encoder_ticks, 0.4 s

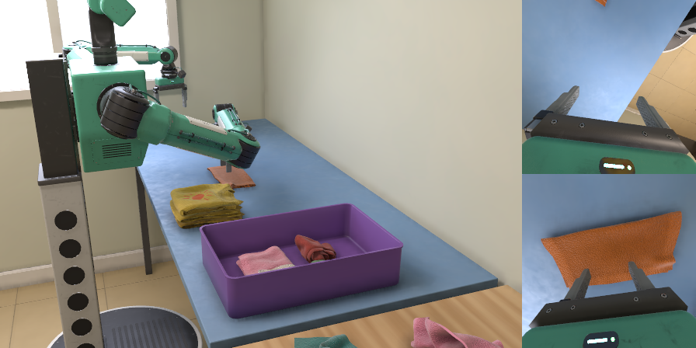R joints 64 -11 -82 78 62 -97 85, 471 210 47, -1 -1 -100, 0 -100 1, 72. L joints 66 107 -62 130 98 -89 -52, 329 509 233, 0 0 -100, -97 -24 0, 110. Torso joints 634. Base. Camera -58 -1732 740, 31 89 -34, 94 -33 -2
2773,1928,1117,2935,2756,948,3018,72,2794,3271,1347,3523,3169,1032,1451,110,634,0,0,2048

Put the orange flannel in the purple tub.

2765,1930,1106,2926,2750,964,3013,72,2794,3271,1346,3523,3168,1032,1451,110,634,0,0,2048
